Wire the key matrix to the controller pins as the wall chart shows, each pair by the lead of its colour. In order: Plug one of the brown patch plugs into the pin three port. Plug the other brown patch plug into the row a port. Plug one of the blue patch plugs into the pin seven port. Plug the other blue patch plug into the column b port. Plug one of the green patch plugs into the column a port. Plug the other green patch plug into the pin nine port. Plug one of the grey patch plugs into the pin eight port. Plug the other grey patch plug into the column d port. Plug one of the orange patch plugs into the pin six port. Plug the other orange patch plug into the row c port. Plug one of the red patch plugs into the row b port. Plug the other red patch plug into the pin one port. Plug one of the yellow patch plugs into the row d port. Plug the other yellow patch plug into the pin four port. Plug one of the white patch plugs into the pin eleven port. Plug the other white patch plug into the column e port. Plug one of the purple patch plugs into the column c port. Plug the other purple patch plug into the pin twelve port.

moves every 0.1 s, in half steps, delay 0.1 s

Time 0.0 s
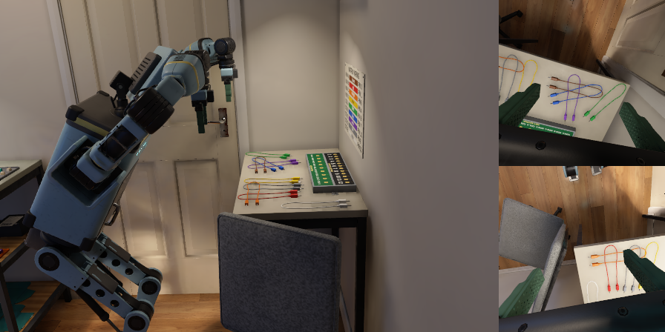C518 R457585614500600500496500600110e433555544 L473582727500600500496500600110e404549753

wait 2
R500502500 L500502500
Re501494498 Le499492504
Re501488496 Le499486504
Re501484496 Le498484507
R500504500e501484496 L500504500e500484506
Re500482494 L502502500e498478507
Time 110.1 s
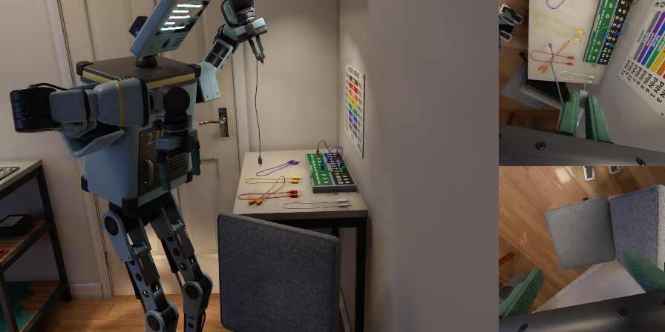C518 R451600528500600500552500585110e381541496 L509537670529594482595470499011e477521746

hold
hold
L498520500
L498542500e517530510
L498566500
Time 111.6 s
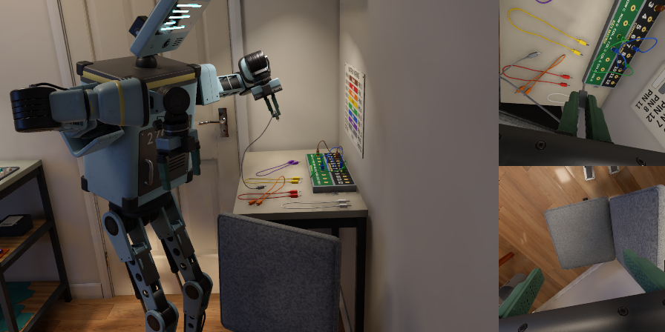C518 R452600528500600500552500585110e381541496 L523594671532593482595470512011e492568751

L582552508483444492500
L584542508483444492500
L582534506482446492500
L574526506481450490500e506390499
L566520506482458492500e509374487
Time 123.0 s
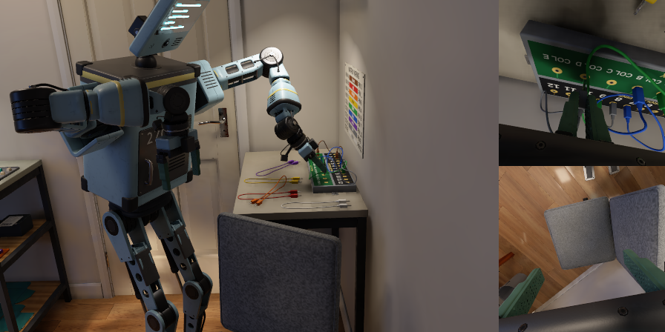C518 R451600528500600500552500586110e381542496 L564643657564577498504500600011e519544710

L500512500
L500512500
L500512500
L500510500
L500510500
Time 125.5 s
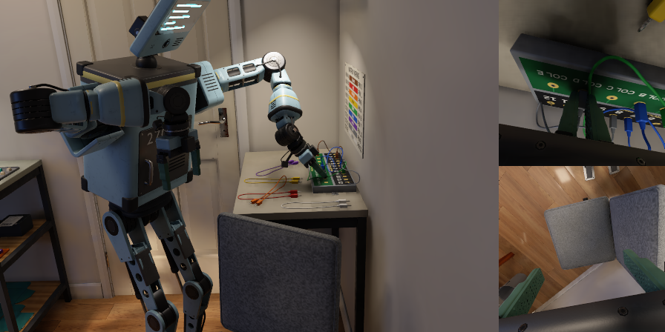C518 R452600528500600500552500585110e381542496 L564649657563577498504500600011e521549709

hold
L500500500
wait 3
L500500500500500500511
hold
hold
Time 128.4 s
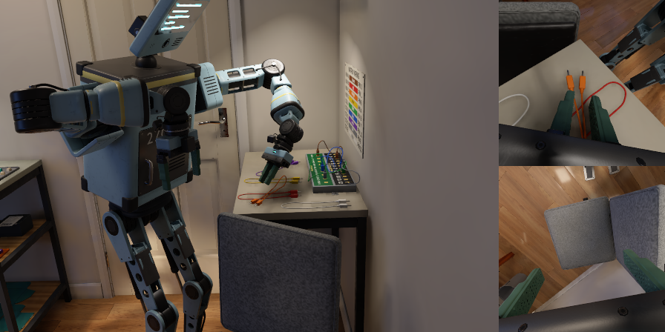C518 R452600528500600500552500586110e381542496 L504644630447573457439502579022e520556714

hold
L500502500
L500502500
hold
L487502491
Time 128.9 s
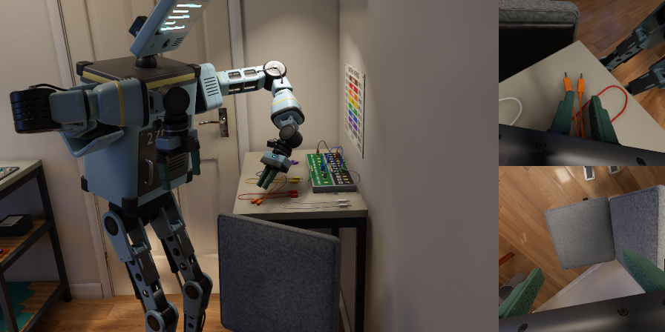C518 R451600528500600500552500586110e381542496 L503646629445572457438500579022e521558710

L472506480501500498500
L460514473503500495500
L455518468505500495500
L462520472503500495500
L475520482
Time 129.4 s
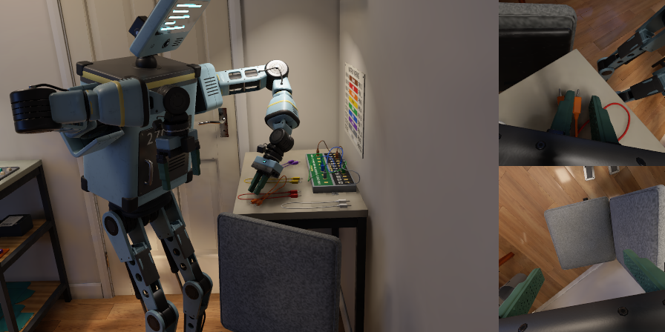C518 R451600528500600500552500585110e381542496 L494650622448575459438500579022e523557702

L485516491
L493510498502500500500
L498506500
Le500496494
hold
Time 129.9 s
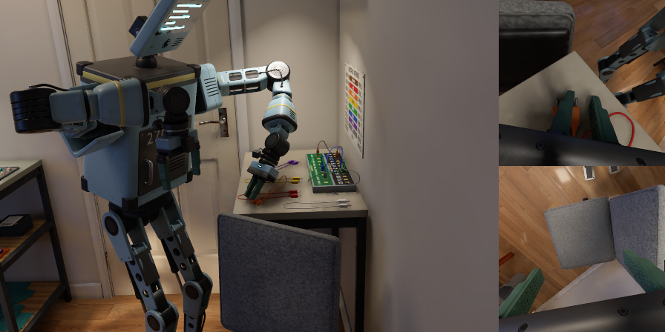C518 R451600528500600500552500586110e381542496 L491653620448576460438500579022e525557697

hold
hold
L500504500
L500508500e500500494
L502512500e500498485
L502512500e502496485
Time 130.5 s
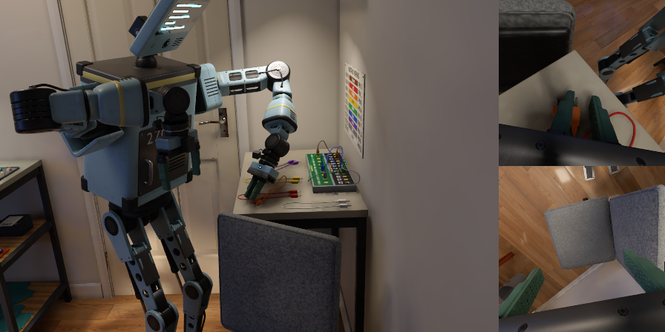C518 R451600528500600500552500585110e381542496 L491654620448576460438500579022e525557696

L500510500e503498487
L500510500e501498489
L500506498e500498492
L500506500500500500506e500500492
L500504498e500500494
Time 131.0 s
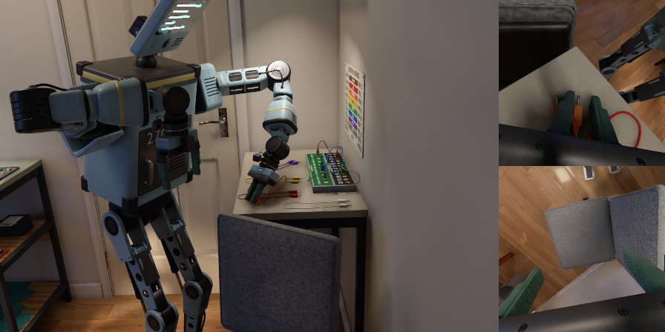C518 R451599528500600500552500586110e381542496 L491656620449576460438500579022e525557692

L505500495e500498494
L503500495e500498494
hold
hold
hold
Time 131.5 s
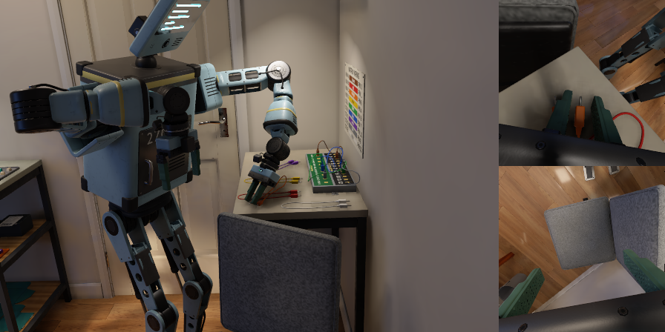C518 R451600528500600500552500586110e381542496 L492657619448576460438500579028e525556691

L508502506500500500496
L514502513
L516502515
L516502515
L511504510
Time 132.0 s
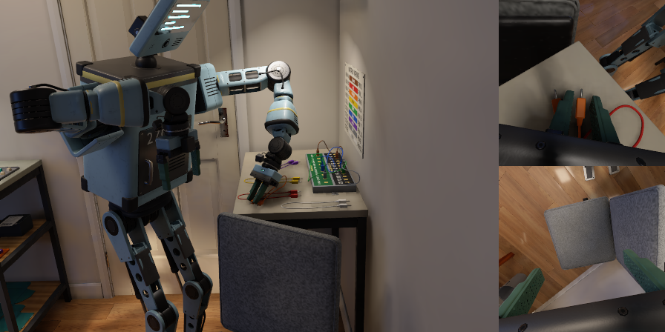C518 R451600528500600500552500586110e381542496 L494657622448576460438500579024e525557693

L505504505
hold
hold
hold
L502504501500500498476
hold
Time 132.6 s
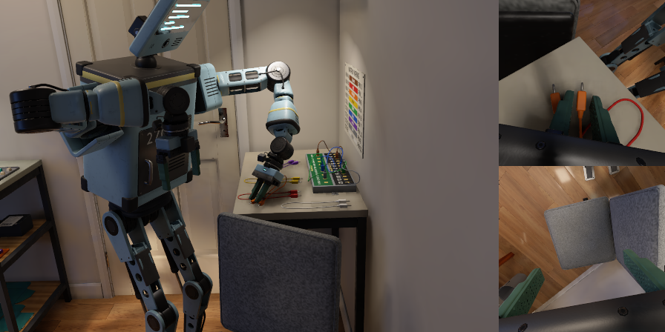C518 R451600528500600500552500585110e381542496 L495657623448575460438500579024e525557695

hold
hold
hold
hold
hold
hold
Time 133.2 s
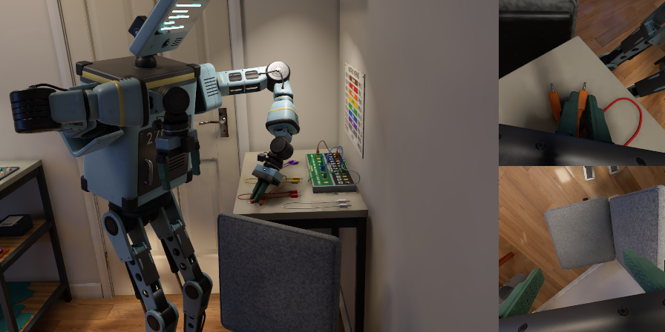C518 R451600528500600500552500586110e381542496 L495657623448575460438500579011e525557695

hold
hold
L509484502501500496500
L517462508501500489500e494460516
L535448524504502476500e487438528
L556446543508504465500e478422536
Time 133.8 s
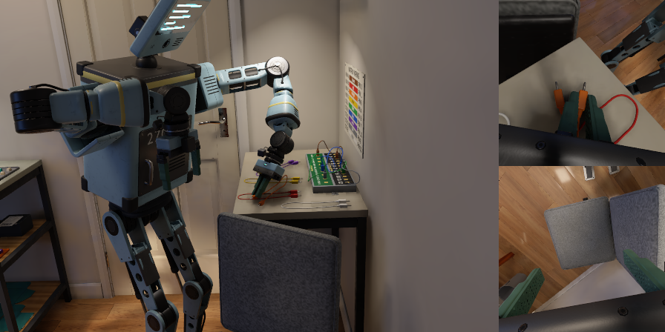C518 R452600528500600500552500586110e381542496 L498652625453579461439503579011e524553697

L576448557510506458500e470412530
L589456566512508456500e466416529
L596462571513508455500e465428532
L599466574515506455500e466446537
L602468575516506457500e470460536
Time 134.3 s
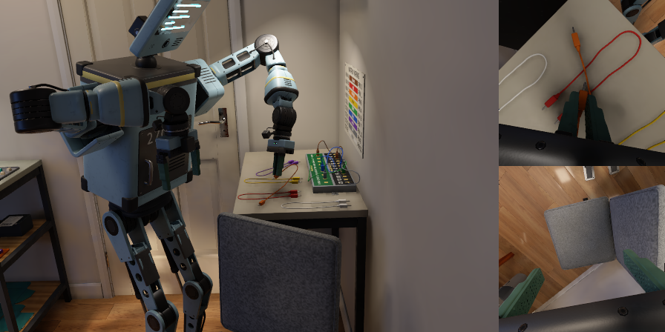C518 R451600528500600500552500585110e381542496 L520639642486595471448517584011e516532707

L602472577518508458500e472474536
L604476577518508458500
L602484577521508460500e484484517
L605476574520508458500e485492522
L604484577522506457500e493498512
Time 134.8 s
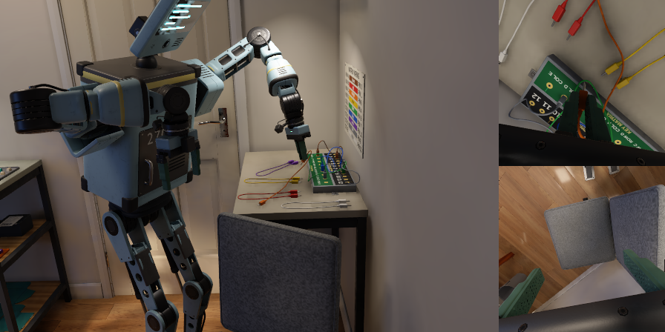C518 R452599528501600500552500585110e381542496 L548632663522597487462521590011e508524716

L603492579525506459500
L604492577527508458500
L604498575528508458500
L599510572530506457500
L581528560529504460500
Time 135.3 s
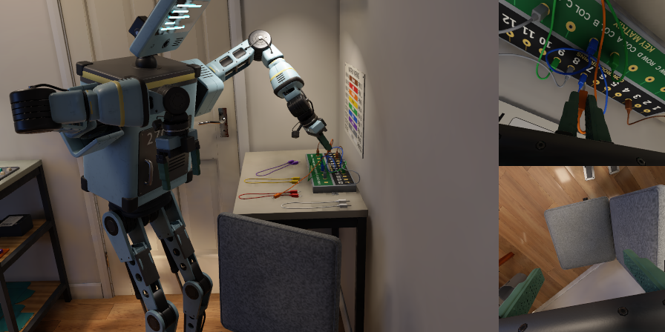C518 R451600528500600500552500586110e381542496 L575631684557582506475510596011e509528720

L558544543524502465500e532568490
L531554523515502480500
L510550506
L500530500
L498512500
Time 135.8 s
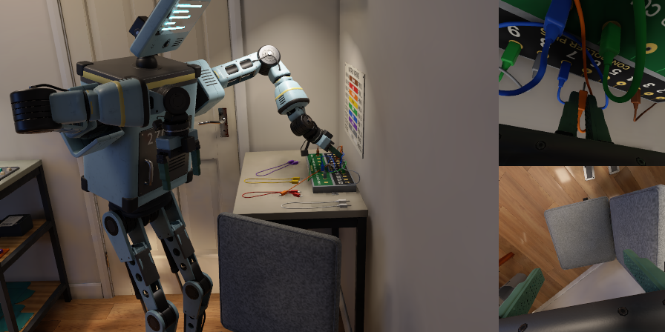C518 R452600528500600500552500586110e381542496 L585642692572567517478500597011e516543718

L498504500500500500500
L500502500
hold
L500502500
L500506500
L500510500
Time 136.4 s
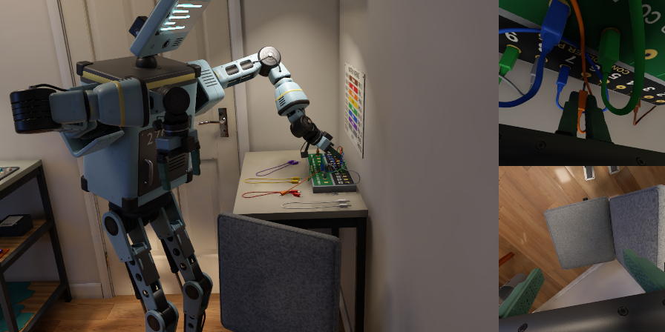C518 R451600528500600500552500585110e381542496 L585643692572567517478500598011e516544718

L500512500
L500512500
L500512500
L500512500
L500512500
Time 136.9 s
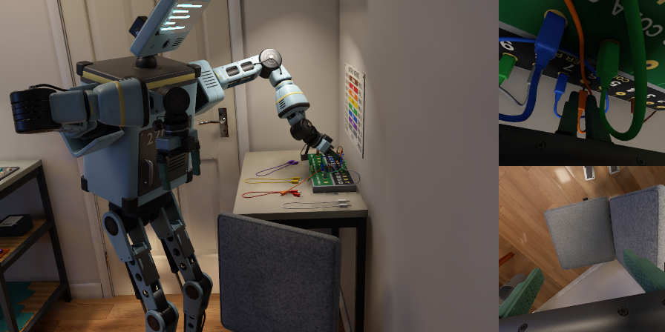C518 R451600528500600500552500586110e381542496 L585646692572567517478500597011e517546717

L500514500
hold
L500504500
hold
hold
L500510500
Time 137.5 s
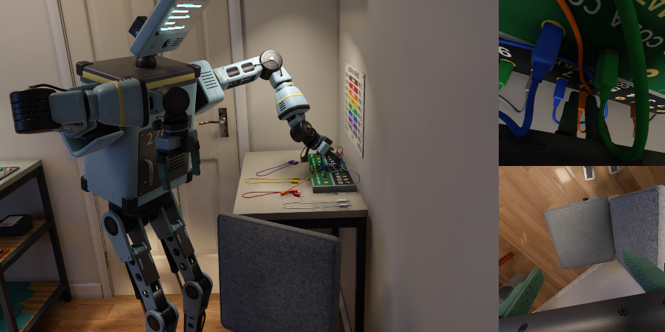C518 R451600528500600500552500586110e381542496 L585648692572567517478500597011e517548717

L500520502500500502500
L500526502499500504500
L500530502
L500532502498500507500
L500538502
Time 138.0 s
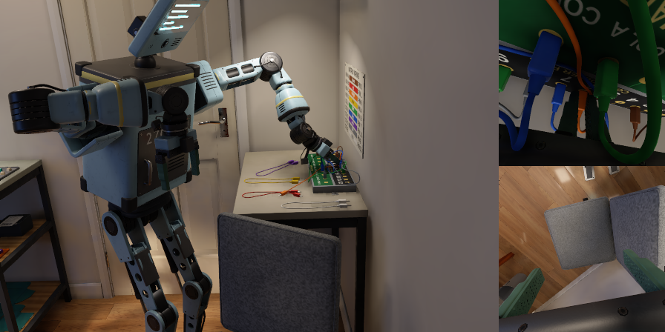C518 R451600528500600500552500586110e381542496 L585649692573566517477500597011e518549716

L500540502499502511500
L500538502499502511500
L500530502498502509500e504504491
L500520502
L502510501500502506500
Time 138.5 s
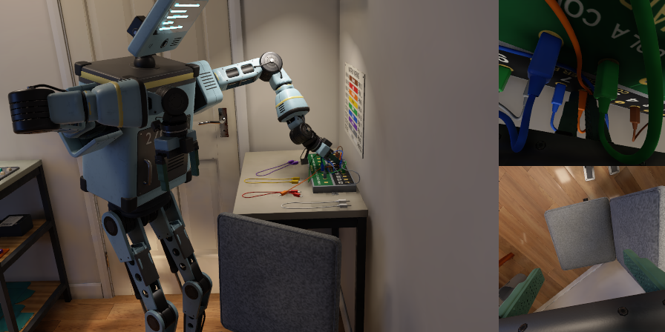C518 R451600528500600500552500586110e381542496 L585649692573566517477500597011e518549715

L502502500500502502500
L502500500
hold
hold
hold
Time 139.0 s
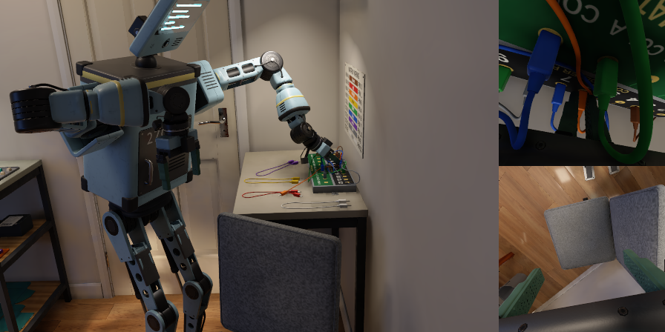C518 R451600528500600500552500585110e381542496 L585649692572567517478500597011e518548716

L502498500500500500511
hold
hold
hold
L496500501
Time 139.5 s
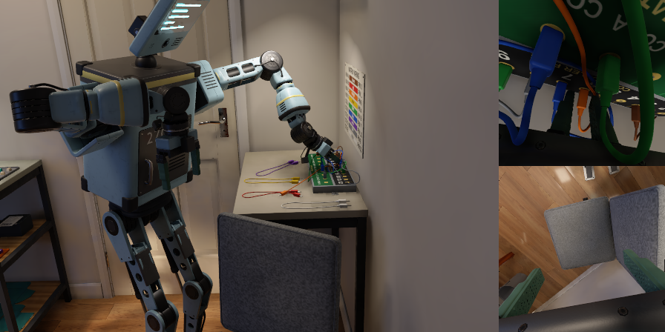C518 R451600528500600500552500585110e381541496 L585649692572567517478500597022e518548716

L487488499
L476470496498500500500
L460448489493500506500
L448434482486498512500e466444536
L441428472479494522500
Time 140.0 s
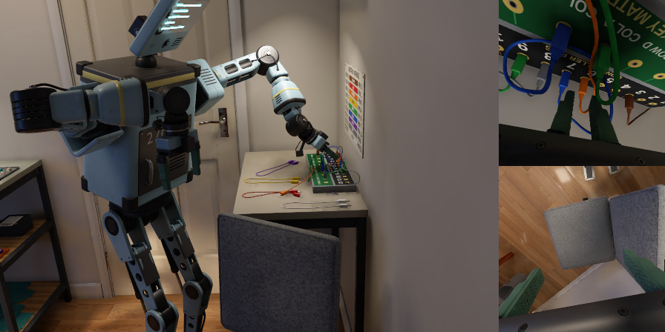C518 R452600528500600500552500586110e381541496 L579640690570570514477503597022e514543721

L437430464471492532500
L438440460468492537500
L442452457466490537500
L447462454467486539500e472476519
L448474449468486543500e484524541
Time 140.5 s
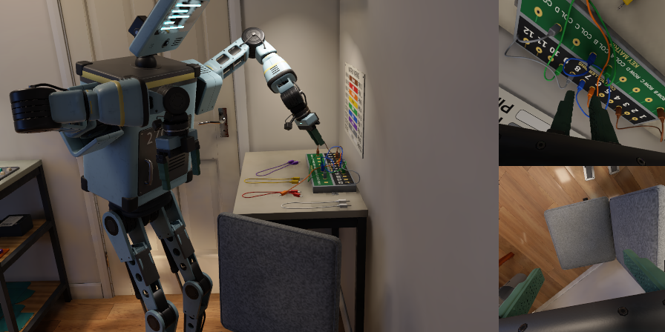C518 R451600528500600500552500585110e381542496 L562624679546589496466522591022e502525727

L445488446467486550500e496546540
L440502443466486554500
L439516437469484557500
L440528435473484558500
L439546439477484557500
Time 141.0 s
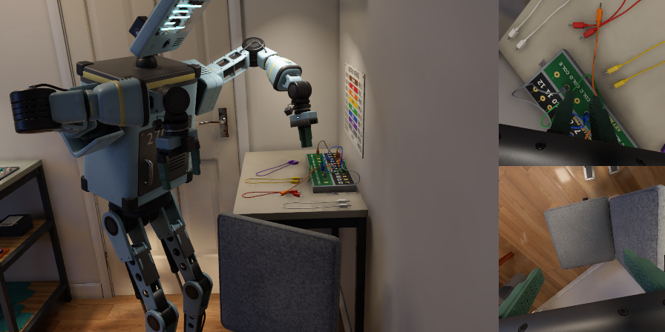C518 R451599528500600500552500585110e381542496 L547623663502596470441525577022e502535734

L442560441479486557500
L445568446484488551500
L453570452488490544500
L461566458492492535500
L470554470495496522500
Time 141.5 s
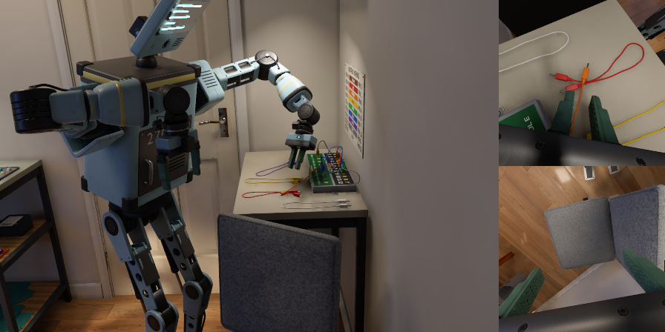C518 R452600528500600500552500585110e381542496 L532639648464581454425504566022e514548724

L481536482499498511500
L492518492
hold
hold
L489508488500506500497
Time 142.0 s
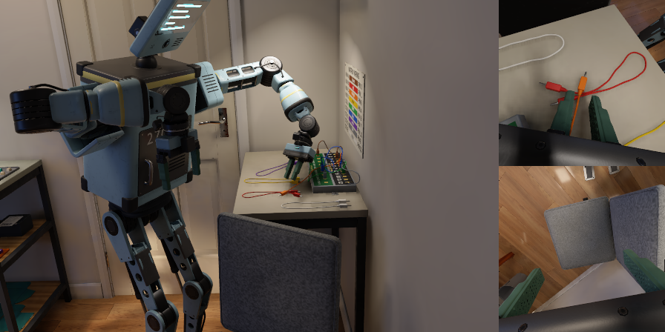C518 R451600528500600500552500586110e381542496 L529646645459578453424499565022e518554719

L478518477500510500500
L474528471500512500500
L477534475500512500500
L483536484500508500500
L492532492
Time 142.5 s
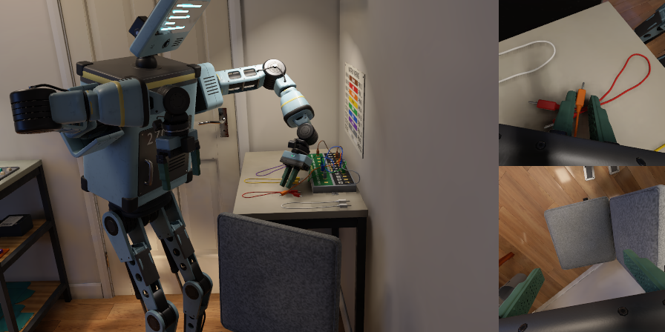C518 R451600528500600500552500585110e381542496 L524652639454578457431499572019e521557712

L497524497e506508482
L500516498e504500483
L500510500e503498489
L500508500e502500493
L498506500500502500500e501502496
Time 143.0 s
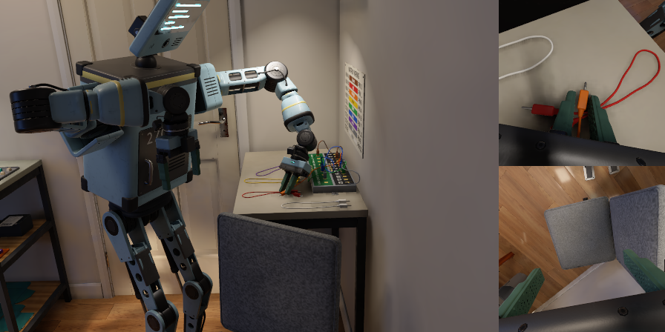C518 R451600528500600500552500586110e381542496 L523657638454578457431499573019e522558707

Le500500498
hold
L500504502500500500481
hold
hold
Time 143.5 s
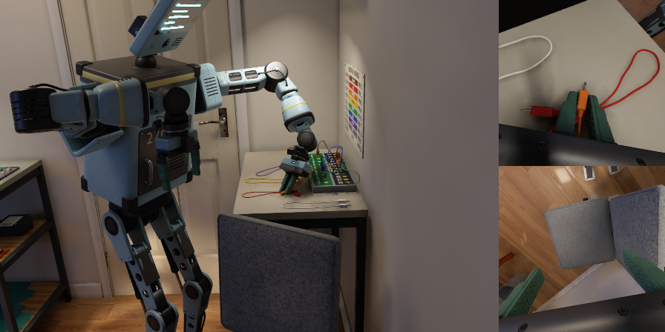C518 R451600528500600500552500586110e381542496 L523657638453578457432499573011e522559707

hold
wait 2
L503484503499500496500
L507462511495502489500
L518446529489512474500
L529444550486520460500
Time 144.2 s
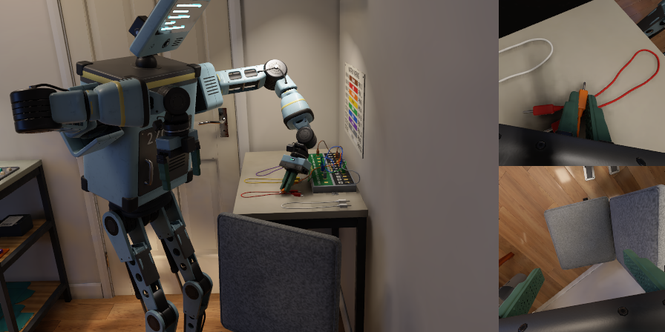C518 R452600528500600500552500585110e381542496 L524654639456579456432503574011e521555710

L542446570485524450500
L552450582486526446500
L552458582491526447500
L549466578494526452500e431530596
L545474571497522457500e430562590
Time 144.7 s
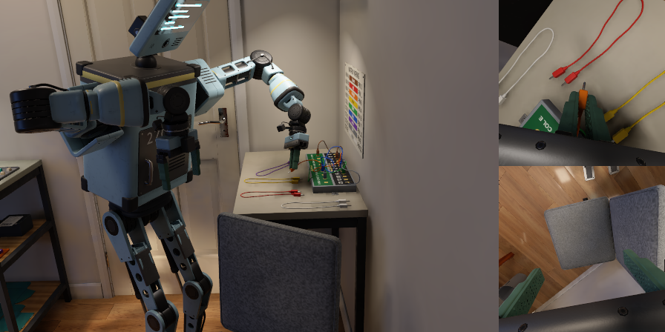C518 R451600528500600500552500586110e381542496 L535639657485587452461539583011e506549735

L539480564501518463500e428594576
L535484555502516467500e428622557
L538486559503518464500e433626538
L547484573505522455500e428614526
L556482591510526448500
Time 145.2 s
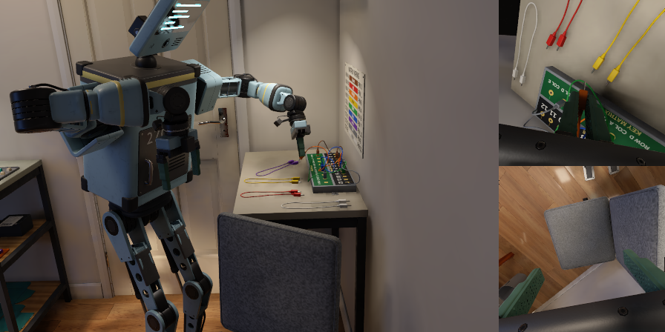C518 R451600528500600500552500585110e381542496 L545634674508587452494548587011e486576754

L558486597514526443500
L558492597518526442500
L557500595522528441500
L555510585524526440500e452532504
L541530566524520449500
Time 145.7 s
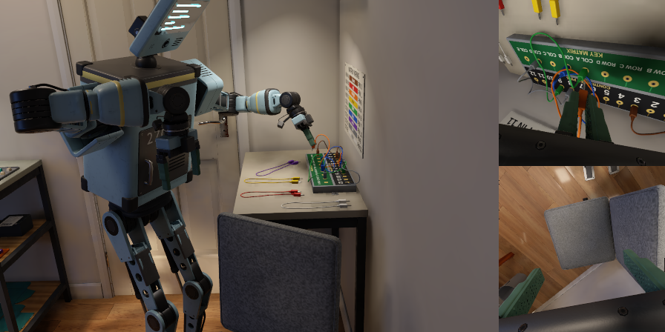C518 R451600528500600500552500586110e381542496 L560631699542580458539526588011e469595757

L525546543521516462500
L512554522514508480500
L506546507504502493500
L502528500
hold
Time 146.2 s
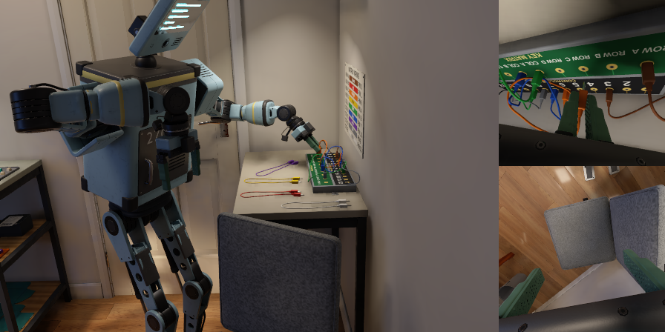C518 R451600528500600500552500585110e381541496 L567642710560571463553499585011e462601756

hold
L498500500
L497504497499500502500
L496510493497500503500
L497512495
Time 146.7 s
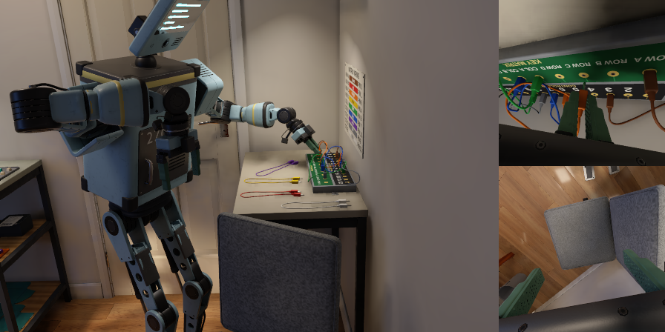C518 R451600528500600500552500586110e381541496 L566644709559571462553501585011e462601756

L500512498
L500512500
L500512500
L500512500
L500512500
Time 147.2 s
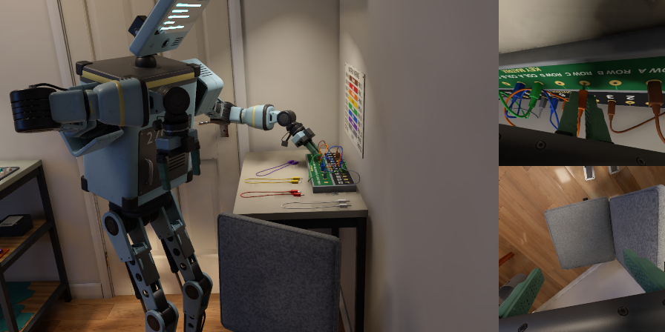C518 R451600528500600500552500586110e381541496 L566647709559571462553501585011e462602755

L498508500
hold
hold
hold
L500512500
L500520502503500503500
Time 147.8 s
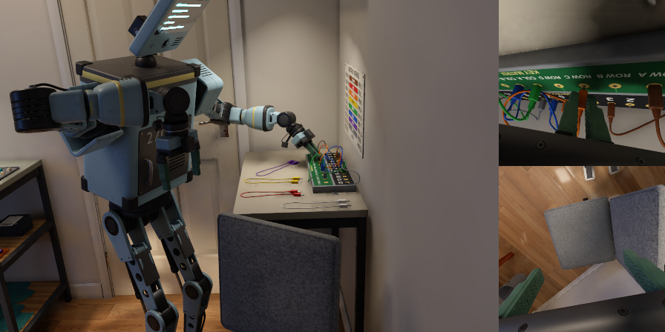C518 R451600528500600500552500585110e381541496 L566648709559571462553501585011e461603755

L500524502
L500530502503500505500
L501534504
L501536504504498507500
L501538504
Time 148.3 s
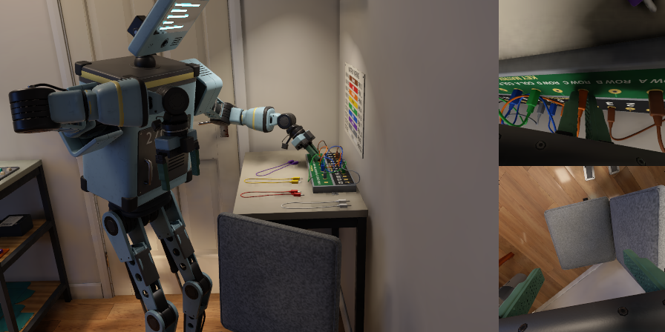C518 R451600528500600500552500586110e381541496 L566650709559571462554501584011e462603755

L501536504
L501528504502500508500
L500518502501500506500
L500508502501500504500
L500500502500500502500
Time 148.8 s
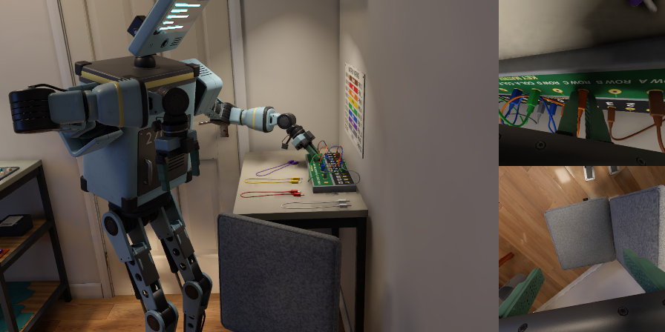C518 R451600528500600500552500585110e381542496 L566650709559571462553501584011e462603755

L500498500
L500496500500498500500
hold
hold
L500500500
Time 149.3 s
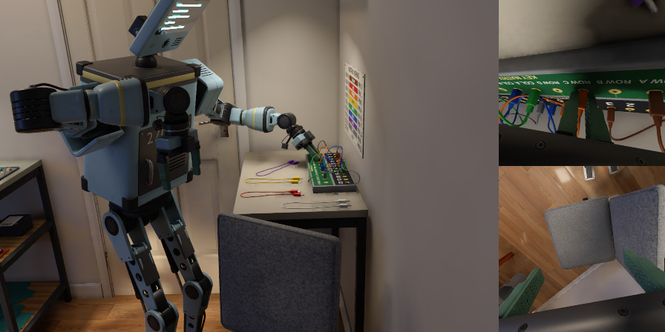C518 R452600528500600500552500586110e381541496 L566650709559571462553501585011e462603755

hold
hold
hold
L498500500500500500511
hold
hold
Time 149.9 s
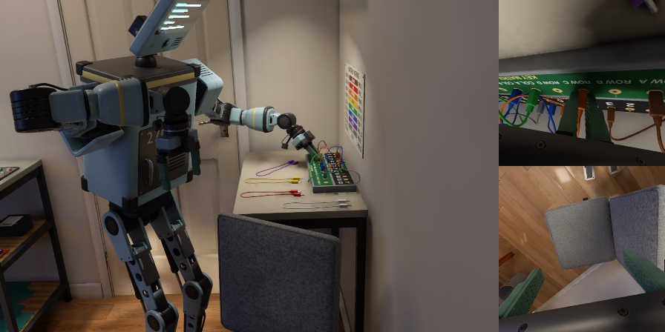C518 R452600528500600500552500585110e381541496 L566649709559571462553501585017e462603755

hold
L500500500
L493486506
L482468511500502500500
L477454506509512494500
L476442496521524486500
